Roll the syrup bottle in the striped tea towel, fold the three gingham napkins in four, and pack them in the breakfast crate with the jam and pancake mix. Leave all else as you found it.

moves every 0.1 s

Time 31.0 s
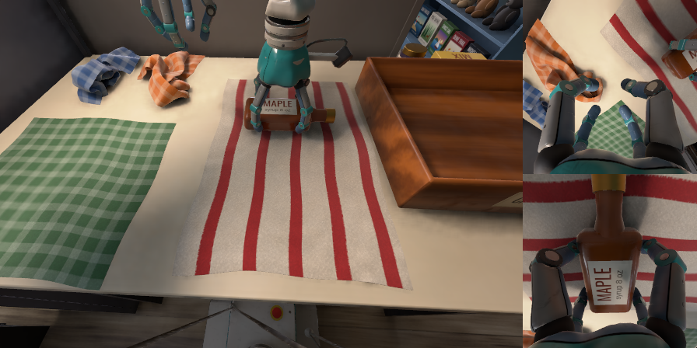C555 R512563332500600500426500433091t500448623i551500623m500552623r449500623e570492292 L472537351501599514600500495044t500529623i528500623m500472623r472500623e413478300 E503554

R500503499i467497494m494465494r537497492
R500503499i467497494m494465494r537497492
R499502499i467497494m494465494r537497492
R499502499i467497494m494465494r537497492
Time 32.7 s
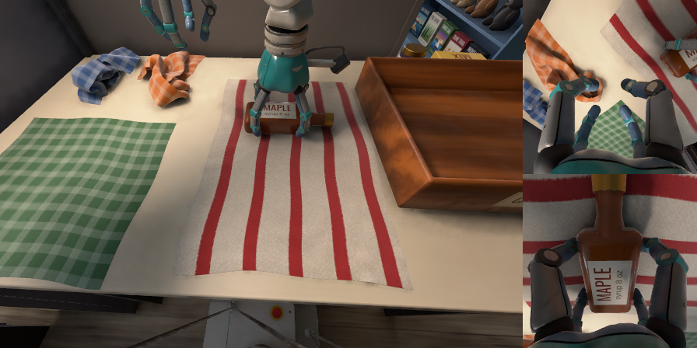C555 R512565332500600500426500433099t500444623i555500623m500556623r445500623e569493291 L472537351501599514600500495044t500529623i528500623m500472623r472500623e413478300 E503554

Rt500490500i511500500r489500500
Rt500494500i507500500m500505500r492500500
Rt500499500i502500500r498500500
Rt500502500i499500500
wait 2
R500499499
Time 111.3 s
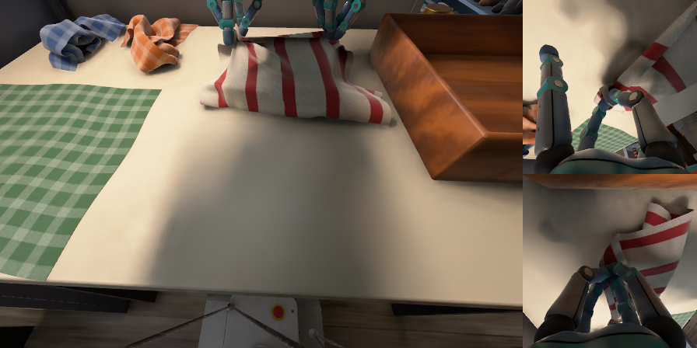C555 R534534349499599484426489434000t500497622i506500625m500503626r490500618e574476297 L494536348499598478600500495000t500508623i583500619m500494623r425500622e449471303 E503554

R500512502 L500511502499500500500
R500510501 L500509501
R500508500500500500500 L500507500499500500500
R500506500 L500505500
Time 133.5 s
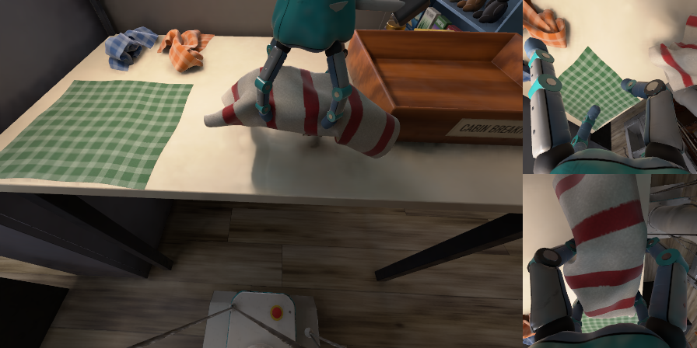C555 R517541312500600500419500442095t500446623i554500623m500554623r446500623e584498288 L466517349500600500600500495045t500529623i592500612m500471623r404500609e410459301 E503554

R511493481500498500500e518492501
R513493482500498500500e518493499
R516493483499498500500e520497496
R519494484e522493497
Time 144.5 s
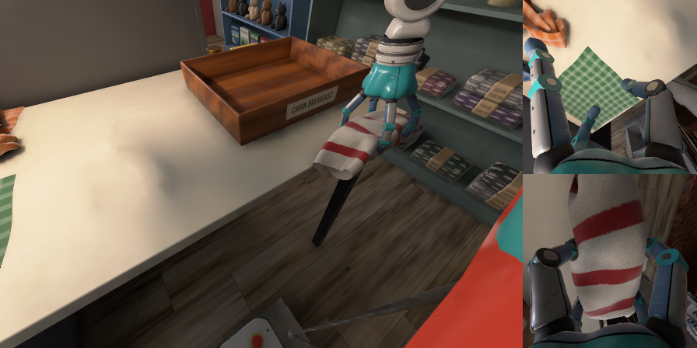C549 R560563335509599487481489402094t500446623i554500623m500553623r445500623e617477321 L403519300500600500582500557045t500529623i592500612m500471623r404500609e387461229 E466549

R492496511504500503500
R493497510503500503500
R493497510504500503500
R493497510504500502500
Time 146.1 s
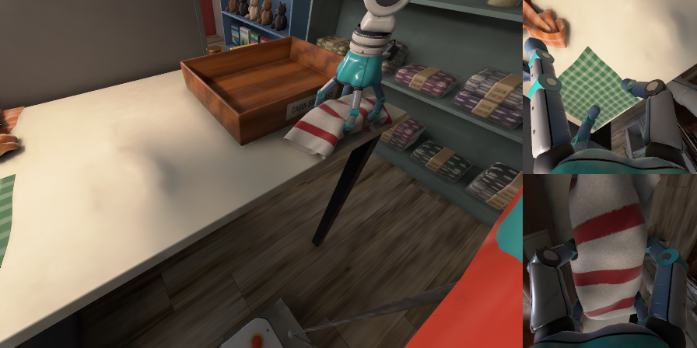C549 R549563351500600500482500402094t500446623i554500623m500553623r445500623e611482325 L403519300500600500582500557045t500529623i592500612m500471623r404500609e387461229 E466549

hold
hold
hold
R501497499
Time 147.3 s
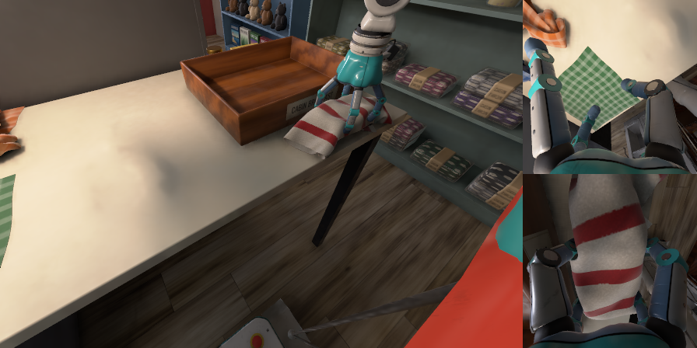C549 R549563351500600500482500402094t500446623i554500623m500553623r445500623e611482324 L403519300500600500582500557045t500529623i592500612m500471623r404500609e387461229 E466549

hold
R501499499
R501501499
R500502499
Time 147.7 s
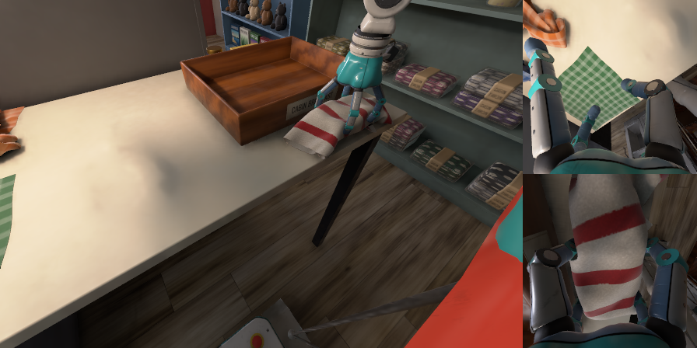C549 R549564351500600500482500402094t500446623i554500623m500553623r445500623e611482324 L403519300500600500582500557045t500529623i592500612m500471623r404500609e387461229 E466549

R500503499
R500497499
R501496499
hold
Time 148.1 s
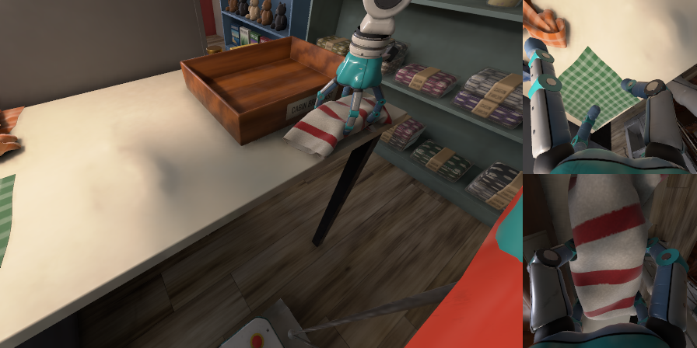C549 R549564351500600500482500402094t500446623i554500623m500553623r445500623e611482324 L403519300500600500582500557045t500529623i592500612m500471623r404500609e387461229 E466549

hold
hold
hold
hold
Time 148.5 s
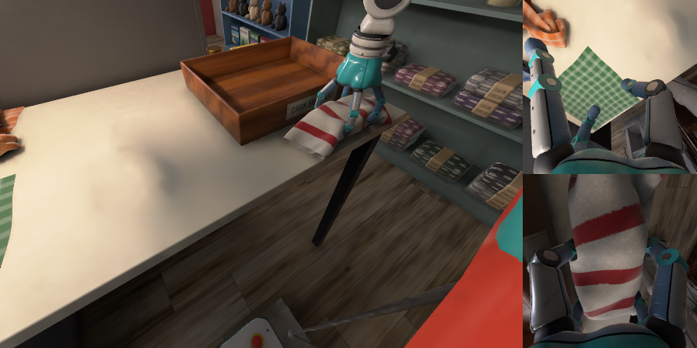C549 R549564351500600500482500402094t500446623i554500623m500553623r445500623e611482324 L403519300500600500582500557045t500529623i592500612m500471623r404500609e387461229 E466549

hold
hold
hold
hold
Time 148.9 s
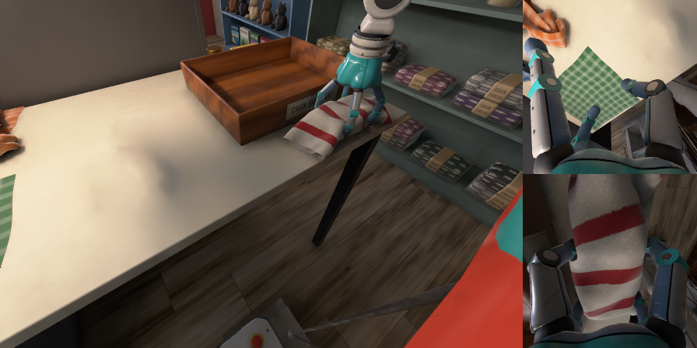C549 R549564351500600500482500402094t500446623i554500623m500553623r445500623e611482324 L403519300500600500582500557045t500529623i592500612m500471623r404500609e387461229 E466549

hold
hold
hold
R500499499
R500501500
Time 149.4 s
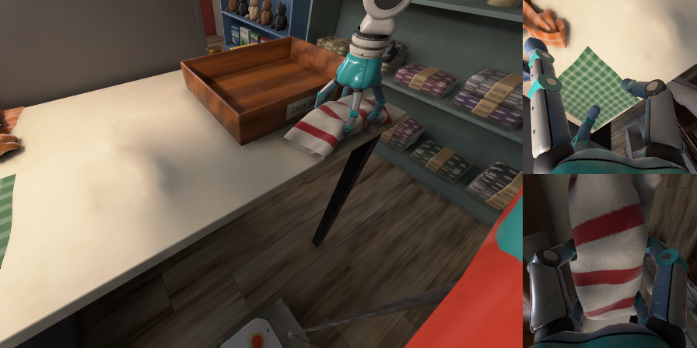C549 R549564351500600500482500402094t500446623i554500623m500553623r445500623e611482325 L403519300500600500582500557045t500529623i592500612m500471623r404500609e387461229 E466549

R499502500
R499503500
R501497500
R501496499
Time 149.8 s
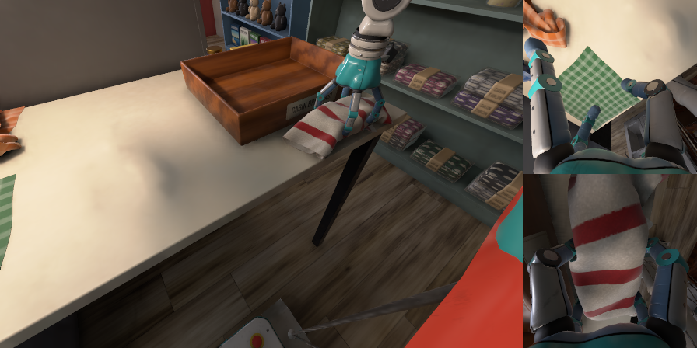C549 R549564351501600500482500402094t500446623i554500623m500553623r445500623e611483325 L403519300500600500582500557045t500529623i592500612m500471623r404500609e387461229 E466549

hold
hold
hold
hold
R500500499m500475498
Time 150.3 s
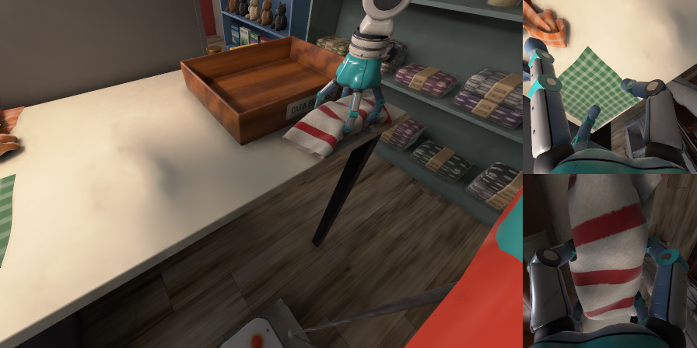C549 R549564351500600500482500402094t500446623i554500623m500553623r445500623e611483325 L403519300500600500582500557045t500529623i592500612m500471623r404500609e387461229 E466549

Rt500513501i480500500m500482500r520500500
Rt500500502i497500502m500498502r503500502
Rt500490501i510500501m500510501r491500501
Rt500489500i512500500m500512500r489500500
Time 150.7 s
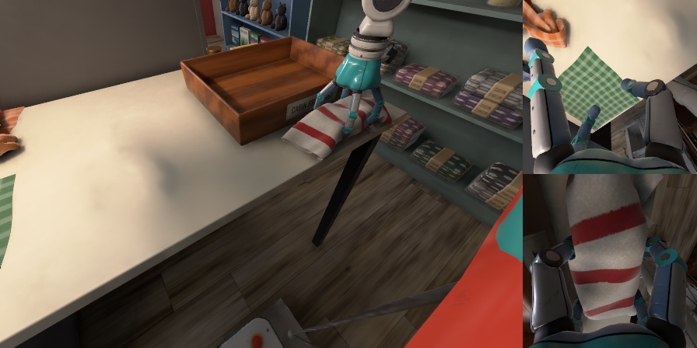C549 R549565351500600500482500402105t500440624i558500624m500558624r441500624e611483325 L403519300500600500582500557045t500529623i592500612m500471623r404500609e387461229 E466549

Rt500490499i512500499m500512499r490500499
Rt500496499i506500499m500506499r495500499
Ri502500499m500502499
Rt500501500i499500500
Rm500499500r501500500
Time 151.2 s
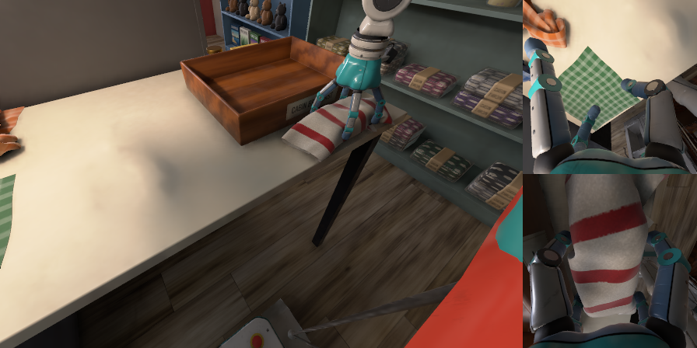C549 R549564351500600500482500402119t500434623i566500623m500566623r434500623e611483325 L403519300500600500582500557045t500529623i592500612m500471623r404500609e387461229 E466549

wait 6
R500498500
hold
hold
R500499499
hold
hold
R500496499
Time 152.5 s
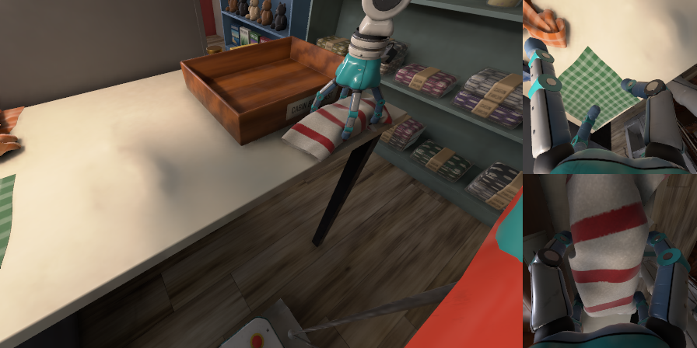C549 R549564351500600500482500402118t500434623i566500623m500566623r435500623e611483325 L403519300500600500582500557045t500529623i592500612m500471623r404500609e387461229 E466549

R500491499
R501486500
R501482500
R500477499500501500500
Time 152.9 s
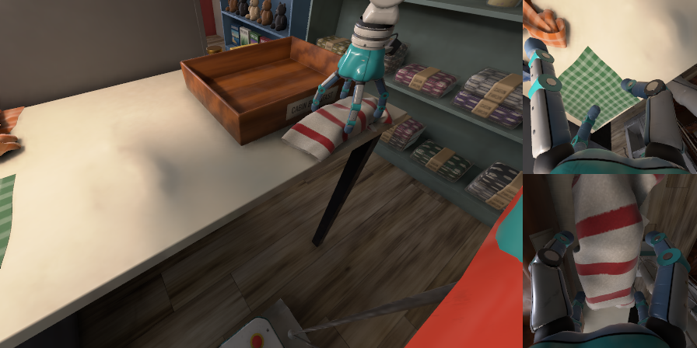C549 R549560351500600500482500402118t500434623i566500623m500566623r435500623e612480325 L403519300500600500582500557045t500529623i592500612m500471623r404500609e387461229 E466549

R499473499
R498469497501502500500
R494466495500503500500
R491468493500504500500
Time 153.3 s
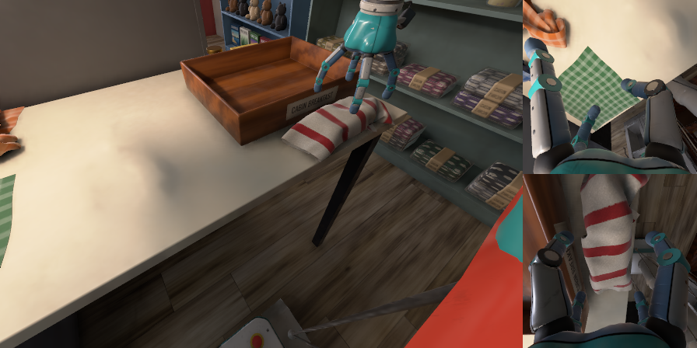C549 R548547350500600500479500402118t500434623i566500623m500566623r435500623e613473325 L403519300500600500582500557045t500529623i592500612m500471623r404500609e387461229 E466549

R489474491500504500500
R487481490500504500500
R485486490500505500500
R483489489500505500500
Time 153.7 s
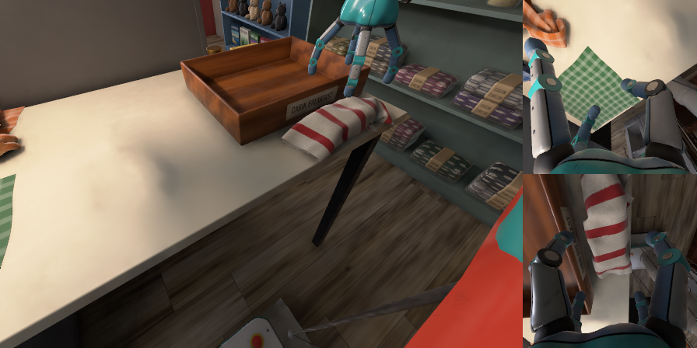C549 R542539346500600501473501404118t500434623i566500623m500566623r435500623e611472326 L403519300500600500582500557045t500529623i592500612m500471623r404500609e387461229 E466549

R482490488500505500500
R480490487500505500500
R478491486500505500500
R476492486500505500500
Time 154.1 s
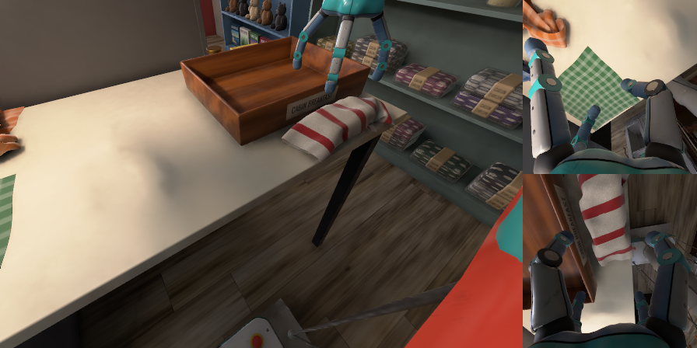C549 R533535341500600501465501406118t500434623i566500623m500566623r435500623e605474330 L403519300500600500582500557045t500529623i592500612m500471623r404500609e387461229 E466549

R474492485500505500500
R472493483500505500500
R470494482500505500500
R468494482500505500500
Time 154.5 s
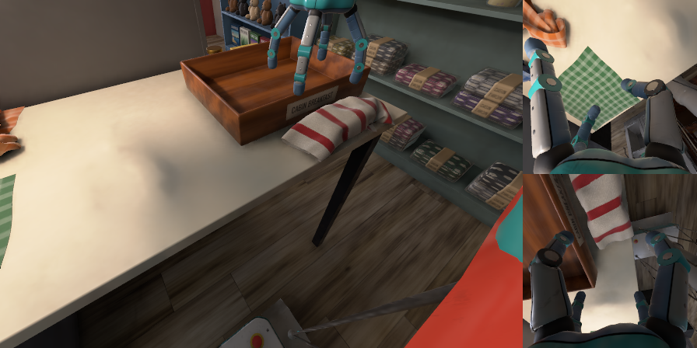C549 R521532334500600501458501409118t500434623i566500623m500566623r435500623e594479334 L403519300500600500582500557045t500529623i592500612m500471623r404500609e387461229 E466549

R467495481500505500500
R467496481500505500500
R468497482500504501500
R472498484500504501500
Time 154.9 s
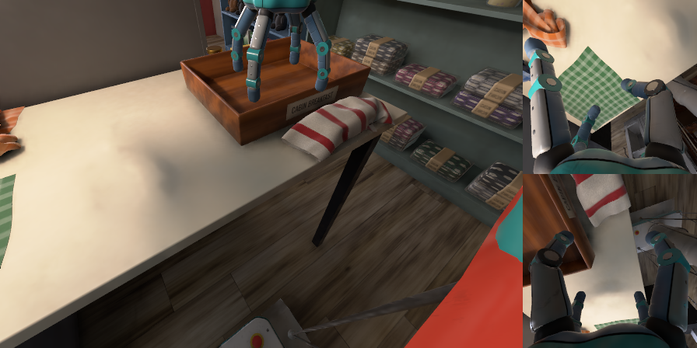C549 R507531326500600500452500412118t500434623i566500623m500566623r435500623e579483337 L403519300500600500582500557045t500529623i592500612m500471623r404500609e387461229 E466549

R477498486500503500500
R482498489500502500500
R487498492
R494499495500501500500
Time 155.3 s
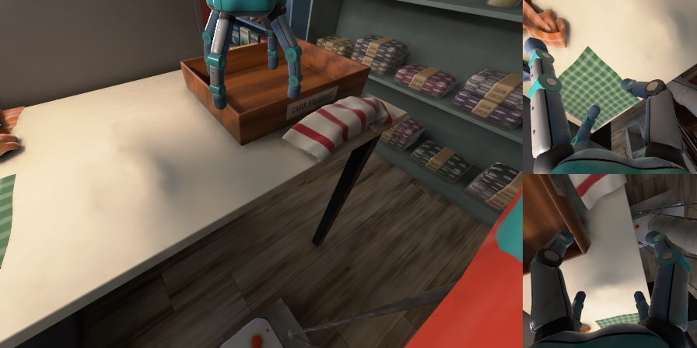C549 R499531322500600500449500414118t500434623i566500623m500566623r435500623e569485338 L403519300500600500582500557045t500529623i592500612m500471623r404500609e387461229 E466549

hold
hold
E501500
E515500
E542500
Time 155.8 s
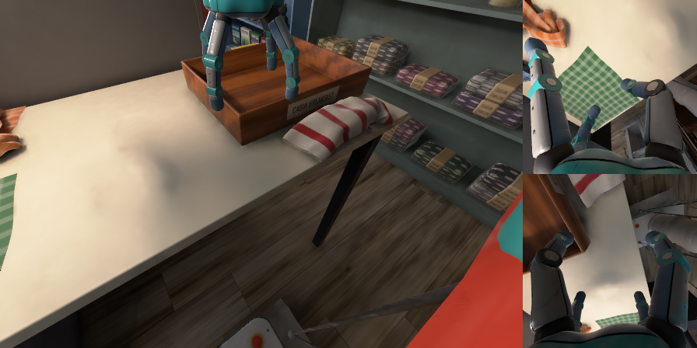C549 R499531321500600500447500415118t500434623i566500623m500566623r435500623e570486337 L404519302500600500583500556045t500529623i592500612m500471623r404500609e387461230 E466549

E577500
E607500
E626500
E629500
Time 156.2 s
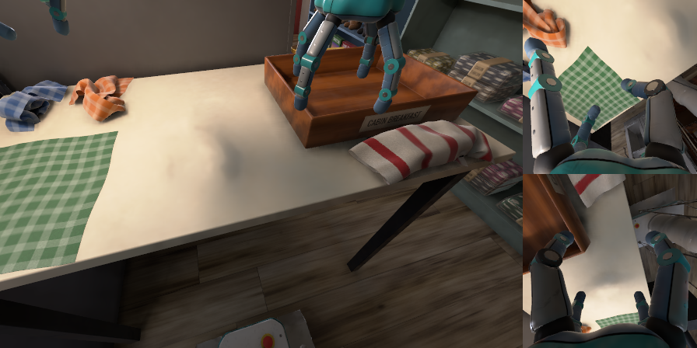C549 R534531316500600500419500441118t500434623i566500623m500566623r435500623e605486304 L438519334500600500598500520045t500529623i592500612m500471623r404500609e396461274 E489549

E615500
E587500
hold
hold
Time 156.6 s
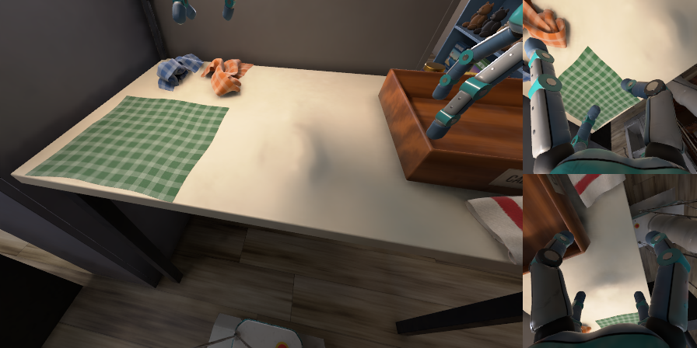C549 R566531296500600500402500479118t500434623i566500623m500566623r435500623e626486256 L486519352500600500598500478045t500529623i592500612m500471623r404500609e423461315 E513549

hold
hold
hold
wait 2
Lt500501501i504500497m500499501
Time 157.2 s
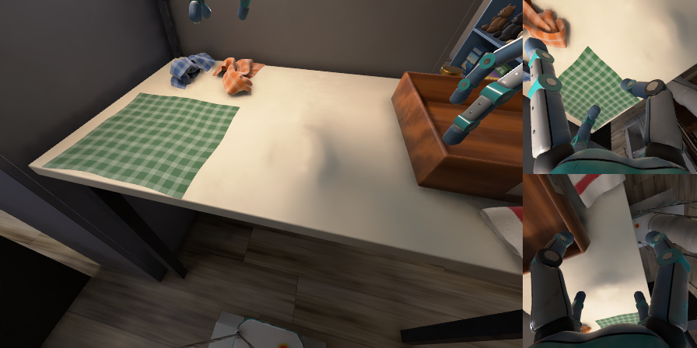C549 R568531295500600500402500482118t500434623i566500623m500566623r435500623e627486253 L490519352500600500597500476045t500529623i592500612m500471623r404500609e426461317 E514549

Lt500516503i506500495m500484503r498500498
Lt500545499i509500492m500456499r495500495
Lt500563485i510500490m500435484r492500492
Lt500557476i509500491m500439474r492500492
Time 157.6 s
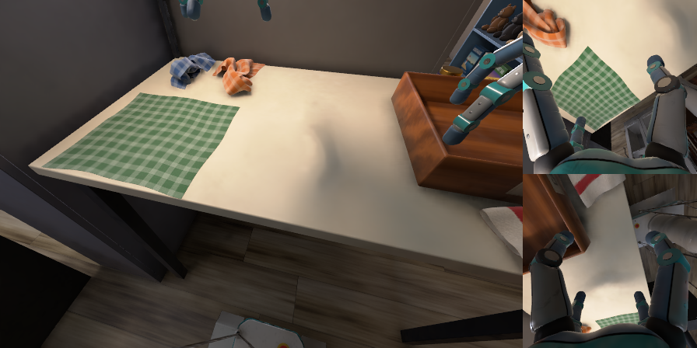C549 R568531295500600500402500482118t500434623i566500623m500566623r435500623e627486253 L490519352500600500597500476126t500580620i601500604m500423621r399500603e426461317 E514549

Lt500535476m500460474
Lt500517484
hold
hold
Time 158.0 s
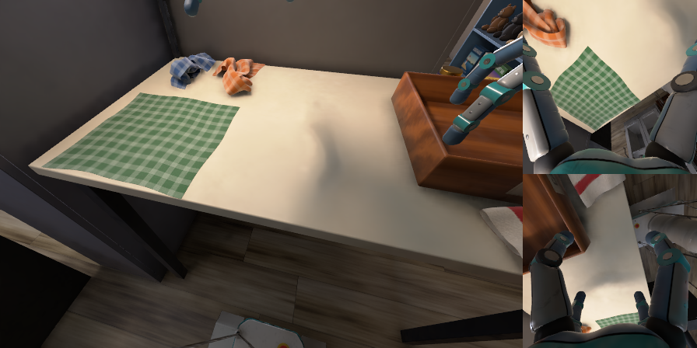C549 R568531295500600500402500482118t500434623i566500623m500566623r435500623e627486253 L490519352500600500597500476126t500604600i603500602m500396600r396500601e426461317 E514549

L498501498500498500500
L496504497500496500500
L492509495500494500500
L490512494500493500500t500501499
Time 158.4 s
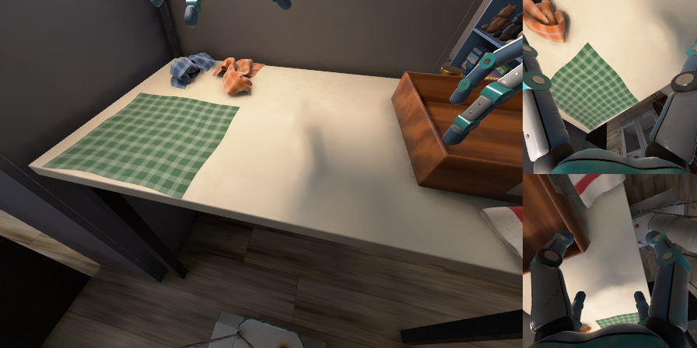C549 R568531295500600500402500482118t500434623i566500623m500566623r435500623e627486253 L487522351500600500598500482126t500604600i603500602m500396600r396500601e424462316 E514549

L487516493500490500500
L485519493500488500500
L485520493500488500500
L484521492500487500500
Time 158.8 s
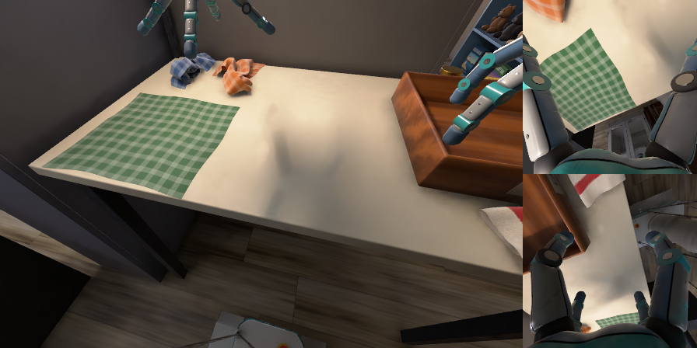C549 R568531295500600500402500482118t500434623i566500623m500566623r435500623e627486253 L481531348500600500600500499126t500604600i603500602m500396600r396500601e418466315 E514549

L484522493500487500500
L484522493500487500500
L484522494500487500500
L484522494500487500500
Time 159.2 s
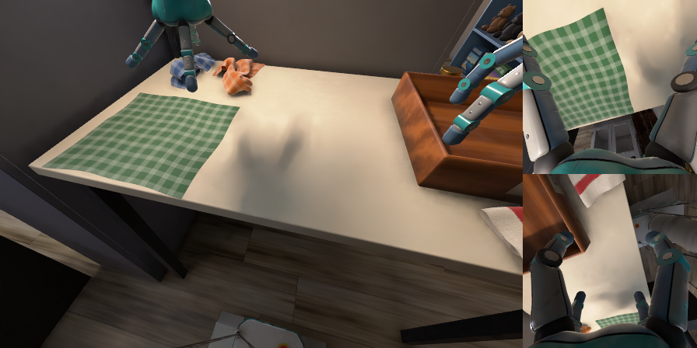C549 R568531295500600500402500482118t500434623i566500623m500566623r435500623e627486253 L475541346500600500598500519126t500604600i603500602m500396600r396500601e411471313 E514549

L483522495500488500500
L483523495501489500500
L484523495501489500500
L484523496500489500500
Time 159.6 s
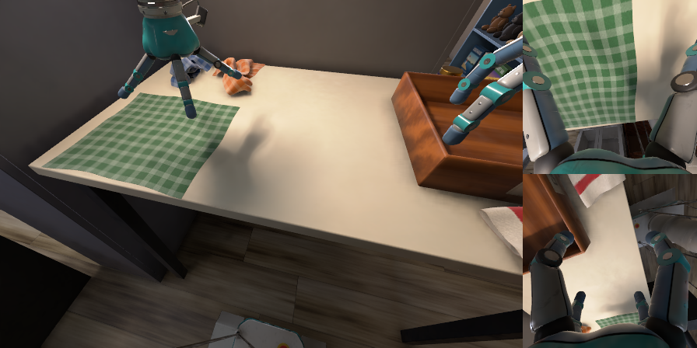C549 R568531295500600500402500482118t500434623i566500623m500566623r435500623e627486253 L468551344500600500594500535126t500604600i603500602m500396600r396500601e406476311 E514549

L484523497500490500500
L483523497500491500500
L485521497500492500500
L488517498500493500500
